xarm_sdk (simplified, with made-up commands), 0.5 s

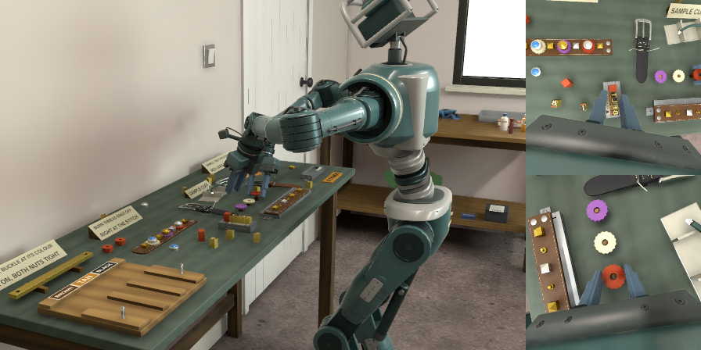R 453 12 24, 1 43 -90, 100 -3 -1, 38. L 399 289 124, 42 -11 -90, -25 -97 0, 23. Base. Camera -356 1813 632, 39 -88 -27, -92 -40 0
right.set_servo_cartesian([453.5, 12.3, 24.0, -179.6, -25.2, 87.9])
right.set_gripper_position(291)
left.set_servo_cartesian([398.7, 289.4, 124.4, -180.0, -25.6, -14.3])
left.set_gripper_position(174)
base.move(0.0, 0.0, 0.0)

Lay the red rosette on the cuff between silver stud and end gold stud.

right.set_servo_cartesian([440.6, 20.3, 51.7, -179.6, -25.2, 87.8])
right.set_gripper_position(290)
left.set_servo_cartesian([398.6, 289.6, 124.6, -180.0, -25.6, -14.3])
